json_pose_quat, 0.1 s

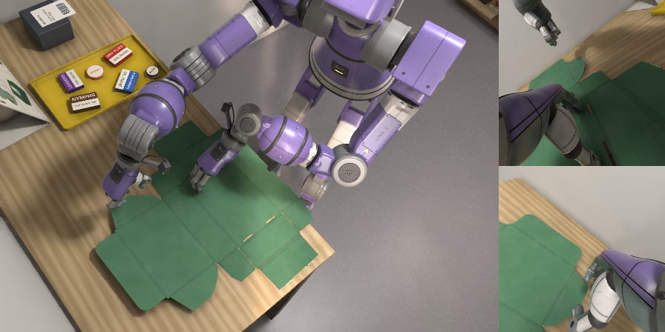R 651 -241 110, -27 7 -96, 93 -25 -28, 28, tips 16 15 107, 17 74 107, 6 43 74, -10 40 66. L 445 -153 16, 1 -1 -100, -97 26 -1, 84, tips 15 5 124, 21 -95 125, 3 -95 124, -12 -96 122. Base. Camera 998 166 1201, -47 -17 -87, -54 83 13
{"right": {"position": [0.651, -0.241, 0.110], "rotation": [0.113, -0.786, -0.601, 0.088], "gripper": 0.028, "thumb": [0.016, 0.015, 0.107], "index": [0.017, 0.074, 0.107], "middle": [0.006, 0.043, 0.074], "ring": [-0.010, 0.040, 0.066]}, "left": {"position": [0.445, -0.153, 0.016], "rotation": [0.000, -0.609, 0.793, -0.007], "gripper": 0.084, "thumb": [0.015, 0.005, 0.124], "index": [0.021, -0.095, 0.125], "middle": [0.003, -0.095, 0.124], "ring": [-0.012, -0.096, 0.122]}, "base": [0.000, 0.000, 0.000]}

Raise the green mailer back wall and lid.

{"right": {"position": [0.652, -0.241, 0.110], "rotation": [0.114, -0.786, -0.601, 0.088], "gripper": 0.030, "index": [0.016, 0.079, 0.108], "middle": [0.006, 0.043, 0.075]}, "left": {"position": [0.444, -0.151, 0.005], "rotation": [-0.002, -0.609, 0.793, -0.001], "gripper": 0.081, "thumb": [0.015, 0.001, 0.124], "middle": [0.004, -0.094, 0.125], "ring": [-0.012, -0.097, 0.122]}}
